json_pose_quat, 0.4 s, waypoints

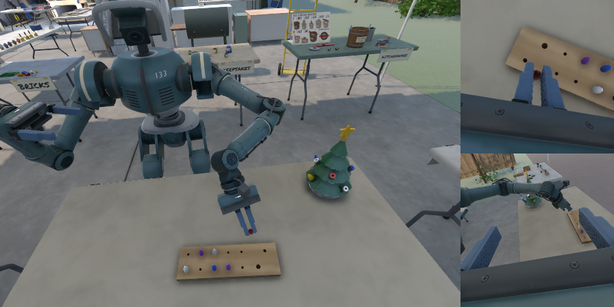R 401 -155 370, 12 98 -14, 99 -12 3, 110. L 613 305 97, 59 24 -77, 15 -97 -19, 12. Base. Camera 922 237 659, -75 6 -66, 11 99 -4
{"right": {"position": [0.401, -0.155, 0.370], "rotation": [0.427, -0.557, -0.508, -0.500], "gripper": 0.110}, "left": {"position": [0.613, 0.305, 0.097], "rotation": [0.117, -0.939, -0.039, -0.321], "gripper": 0.012}, "base": [0.000, 0.000, 0.000]}

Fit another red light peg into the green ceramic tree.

{"right": {"position": [0.400, -0.155, 0.370]}, "left": {"position": [0.558, 0.452, 0.117], "rotation": [0.268, -0.915, -0.176, -0.246], "gripper": 0.000}}
